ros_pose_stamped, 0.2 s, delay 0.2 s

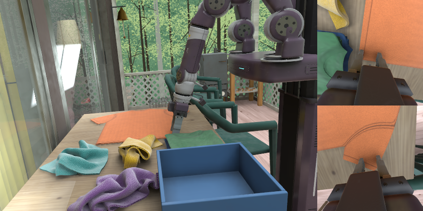R 356 -204 21, 26 0 -96, 2 -100 0, 37. L 429 93 18, 26 1 -97, 1 -100 -1, 40. Base. Camera 504 1016 373, -2 -97 -26, -100 4 -8
right_pose: {position: {x: 0.3564, y: -0.2041, z: 0.0210}, orientation: {x: -0.991, y: -0.008, z: -0.133, w: 0.000}}
right_gripper: {position: 0.0370}
left_pose: {position: {x: 0.4285, y: 0.0934, z: 0.0178}, orientation: {x: -0.992, y: -0.005, z: -0.129, w: 0.003}}
left_gripper: {position: 0.0400}
base: {forward: 0.0000, left: 0.0000, turn_left: 0.000}

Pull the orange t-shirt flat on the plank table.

right_pose: {position: {x: 0.3559, y: -0.2041, z: 0.0166}, orientation: {x: -0.991, y: -0.007, z: -0.133, w: 0.003}}
right_gripper: {position: 0.0330}
left_pose: {position: {x: 0.4282, y: 0.0919, z: 0.0147}, orientation: {x: -0.992, y: -0.005, z: -0.130, w: 0.003}}
left_gripper: {position: 0.0339}
base: {forward: 0.0000, left: 0.0001, turn_left: 0.000}
